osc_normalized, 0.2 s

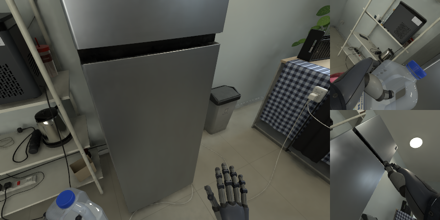R 396 -159 843, 96 9 -26, 26 2 97, 28, tips 59 102 75, 27 142 98, 4 147 108, -18 139 104, -41 116 92. L 345 290 813, 95 -25 -18, -25 -97 0, 61, tips 14 -5 124, 20 -82 125, 3 -82 125, -14 -83 122, -28 -82 109. Base. Head 0 37. Camera 138 1 1349, 80 0 -60, 0 -100 0

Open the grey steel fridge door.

[0.000, 0.000, 0.000, 0.000, 0.000, 0.000, 0.69, 0.012, -0.012, 0.012, -0.011, -0.163, 0.076, 0.000, -0.107, 0.055, 0.000, -0.046, 0.023, 0.014, -0.009, 0.001, 0.000, 0.000, 0.000, 0.000, 0.000, 0.000, 0.03, 0.000, 0.000, 0.000, 0.000, 0.000, 0.000, 0.000, 0.000, 0.000, 0.000, 0.000, 0.000, 0.000, 0.000, 0.000, 0.000, 0.000, 0.000, 0.000, 0.000]
